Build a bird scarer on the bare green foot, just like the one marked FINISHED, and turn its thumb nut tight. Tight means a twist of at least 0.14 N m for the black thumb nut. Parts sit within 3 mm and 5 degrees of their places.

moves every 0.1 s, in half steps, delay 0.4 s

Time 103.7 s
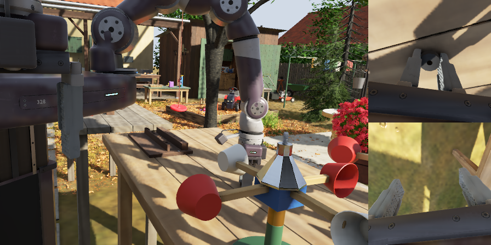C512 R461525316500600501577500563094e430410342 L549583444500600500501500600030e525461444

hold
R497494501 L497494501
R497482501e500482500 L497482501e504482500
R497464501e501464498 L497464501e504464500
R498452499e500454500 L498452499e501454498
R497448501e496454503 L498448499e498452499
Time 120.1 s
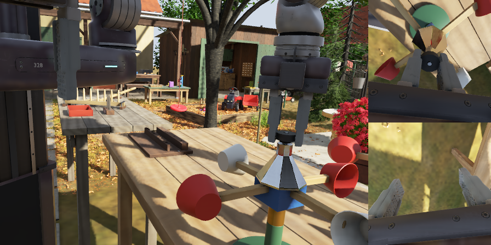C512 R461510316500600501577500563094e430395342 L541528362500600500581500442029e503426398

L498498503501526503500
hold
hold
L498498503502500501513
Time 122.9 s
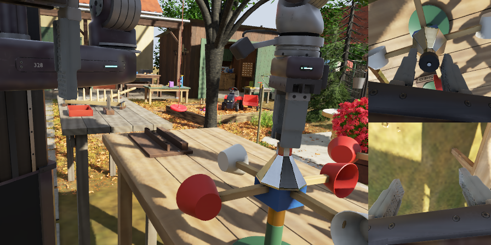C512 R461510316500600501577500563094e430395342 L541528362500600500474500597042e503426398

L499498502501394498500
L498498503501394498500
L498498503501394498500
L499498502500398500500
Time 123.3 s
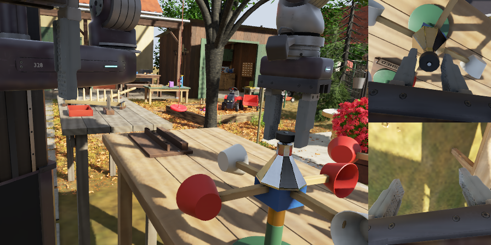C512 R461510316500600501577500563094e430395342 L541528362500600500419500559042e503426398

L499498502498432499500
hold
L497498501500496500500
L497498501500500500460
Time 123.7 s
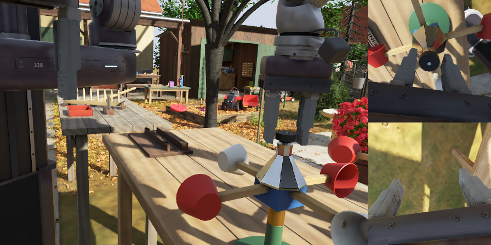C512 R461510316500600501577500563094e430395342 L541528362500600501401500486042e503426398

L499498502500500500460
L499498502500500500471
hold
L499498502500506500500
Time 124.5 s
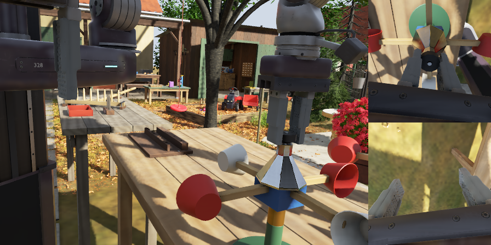C512 R461510316500600501577500563094e430395342 L541528362500600500403500476029e503426398

L496498503497606501500
L496498503499606502500
L496498503499606502500
L496498503499606502500
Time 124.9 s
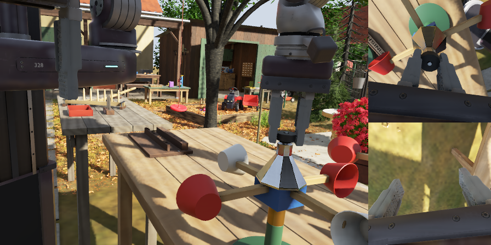C512 R461510316500600501577500563094e430395342 L541528362500600500413500550029e503426398

L496498503499606502500
L496498503499606502500
L496498503499606502500
L496498503499606502500
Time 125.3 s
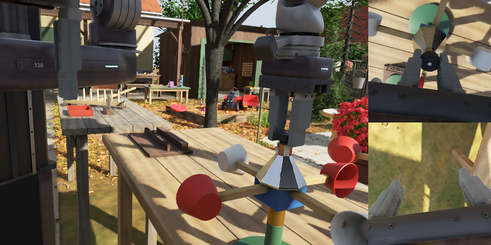C512 R461510316500600501577500563094e430395342 L541528362501600500465500594029e503426398

L496498503501606503500
L496498503501606503500
L496498503499606502500
L495498504499606502500
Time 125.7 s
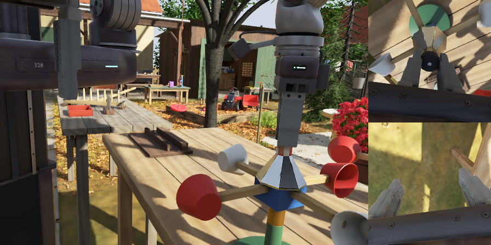C512 R461510316500600501577500563094e430395342 L541528362501600500541500591029e502426399

L495498504501606503500
L495498504501606503500
L497498505499606502500
L498498503499606502500
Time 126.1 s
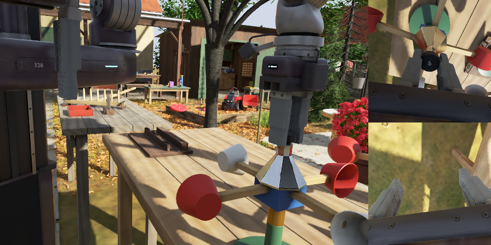C512 R461510316500600501577500563094e430395342 L541528362501600500597500526029e503426399

L498498503501606503500
L498498503501606503500
L498498503501606503500
L498498503501600503500
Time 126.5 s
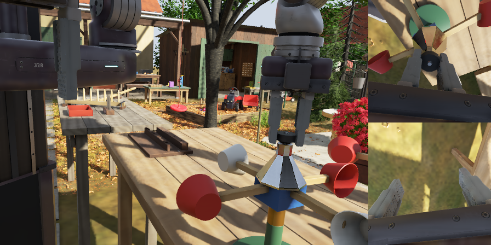C512 R461510316500600501577500563094e430395342 L541528362501600500591499459029e503426398

L498498503501566503500
L498498503501526503500
hold
hold
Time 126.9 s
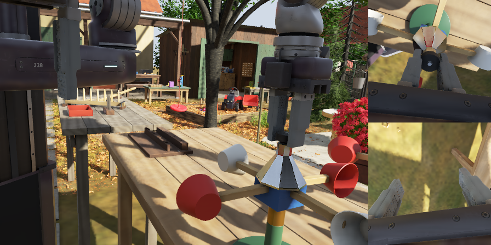C512 R461510316500600501577500563094e430395342 L541528362500600500537500407029e503426398

L498498503502500501513
hold
hold
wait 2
L499498502500500500500
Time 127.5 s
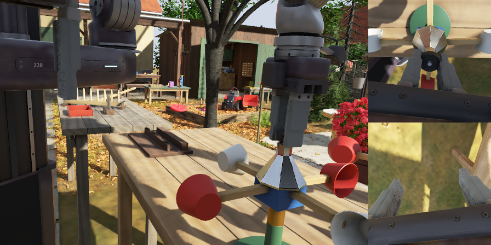C512 R461510316500600501577500563094e430395342 L541528362500600500526500403029e503426398

L499498502500496500500
L499500502500460500500
L499500502500420500500
L498498503501400498500
L498498503501394498500
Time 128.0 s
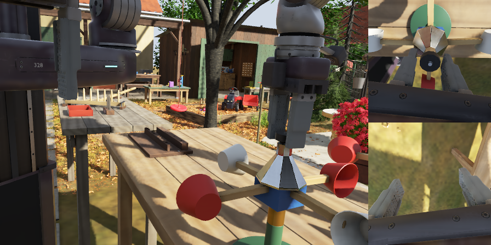C512 R461510316500600501577500563094e430395342 L541528362500600500527500404042e503426398

L497498501500394500500
L497498501500394500500
L499498502501394498500
L499498502501394498500
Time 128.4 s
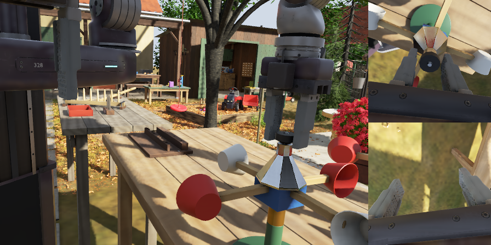C512 R461510316500600501577500563094e430395342 L541528362500600500581500441042e503426398

L499498502500394500500
L498498503500394500500
L498498503500394500500
L499498502500394500500
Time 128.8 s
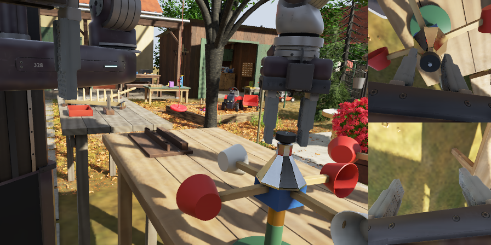C512 R461510316500600501577500563094e430395342 L541528362500600500600500506042e503426398

L499498502500394500500
L499498502501394498500
L497498501501394498500
L497498501500396500500
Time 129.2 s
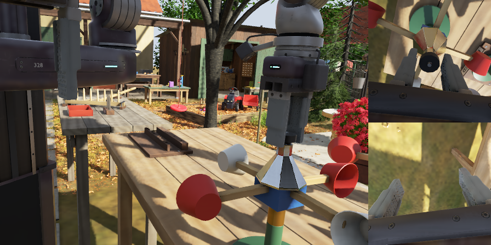C512 R461510316500600501577500563094e430395342 L541528362500600500566500575042e503426399

L498498503500394500500
L498498503500394500500
L499498502501394498500
L499498502501394498500
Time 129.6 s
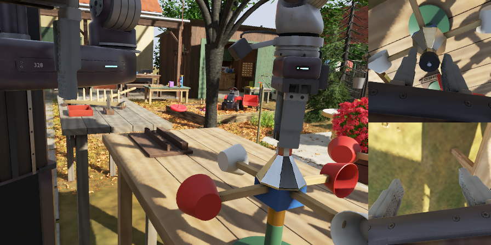C512 R461510316500600501577500563094e430395342 L541528362500600500494500600042e503426398

L499498502500394500500
L499500502500394500500
L499500502501394498500
L498498503501400498500
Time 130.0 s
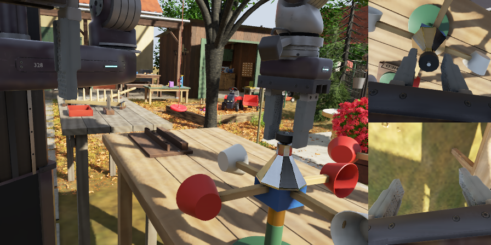C512 R461510316500600501577500563094e430395342 L541528362500600500419500559042e503426398

L498498503500434500500
L499498502500474500500
hold
L497498501500500500460
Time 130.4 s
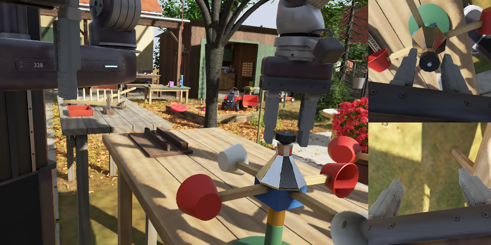C512 R461510316500600501577500563094e430395342 L541529362500600500400500495042e503426398

L497498501500500500460
L496498503500500500471
hold
L496498503500506500500
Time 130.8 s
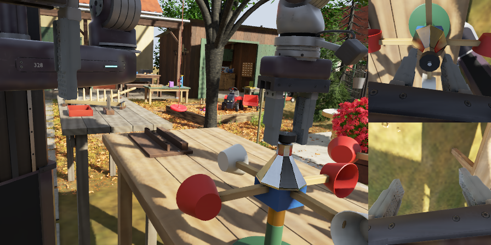C512 R461510316500600501577500563094e430395342 L541528362500600500403500474040e503426398

L496498503500538500500
L496498503498578499500
L496498503497600501500
L496498503499606502500
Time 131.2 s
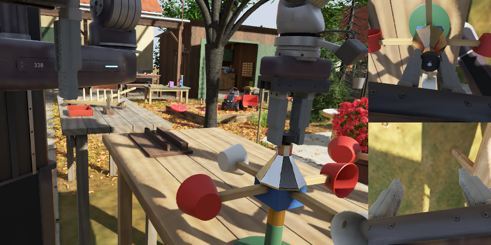C512 R461510316500600501577500563094e430395342 L541528362500600500403500476029e503426398

L496498503499604502500
L496498503499604502500
L496498503499606502500
L496498503499604502500
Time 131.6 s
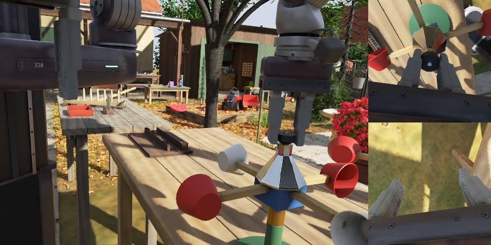C512 R461510316500600501577500563094e430395342 L541528362500600500405500530029e503426398

L496498503499604502500
L496498503501604503500
L496498503501604503500
L496498503501604503500
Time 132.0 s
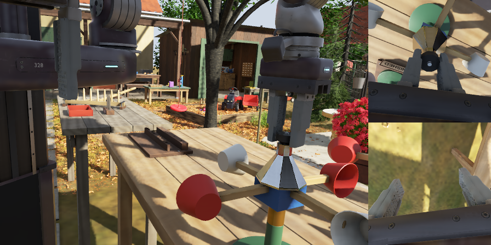C512 R461510316500600501577500563094e430395342 L541528362501600500461500592029e502426398

L496498503501604503500
L496498503501604503500
L496498503501604503500
L496498503501604503500
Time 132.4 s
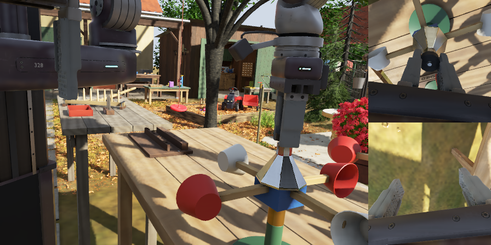C512 R461510316500600501577500563094e430395342 L541529362501600500526500596029e502426398

L496498503501604503500
L496498503499602502500
L496498503499602502500
L496498503501604503500
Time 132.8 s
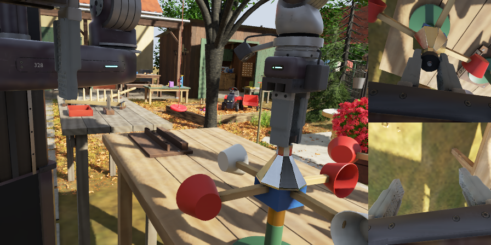C512 R461510316500600501577500563094e430395342 L541529362501600500591500542029e503426398

L496498503499604502500
L498498503499604502500
L498498503501602503500
L498498503501598503500
